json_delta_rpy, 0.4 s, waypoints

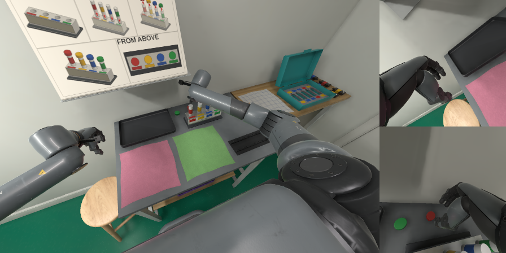R 708 -278 898, 9 18 -98, 86 -50 -1, 42, tips 17 18 123, 26 76 125, 6 76 125, -13 40 66. L 534 219 920, 0 0 -100, -100 -1 0, 48, tips 17 -15 124, 26 -79 125, 6 -79 124, -13 -40 67. Base. Head -22 51. Camera 121 -28 1411, 58 -24 -78, -37 -93 0

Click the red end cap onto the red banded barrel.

{"right": {"position": {"x": 16.3, "y": 9.4, "z": -41.4}, "rotation": {"roll": -2.8, "pitch": 1.3, "yaw": -0.1}, "thumb": {"thumb_x": 0.1, "thumb_y": -0.2, "thumb_z": 0.0}, "index": {"index_x": -0.5, "index_y": 0.1, "index_z": 0.0}, "middle": {"middle_x": 0.0, "middle_y": 0.2, "middle_z": -0.1}, "ring": {"ring_x": -0.1, "ring_y": -0.1, "ring_z": 0.0}}, "left": {"position": {"x": -0.4, "y": -0.3, "z": 0.2}, "thumb": {"thumb_x": 0.1, "thumb_y": 0.8, "thumb_z": 0.0}, "index": {"index_x": 0.0, "index_y": 0.3, "index_z": 0.0}, "middle": {"middle_x": 0.0, "middle_y": 0.5, "middle_z": 0.0}, "ring": {"ring_x": 0.0, "ring_y": 0.0, "ring_z": 0.1}}}
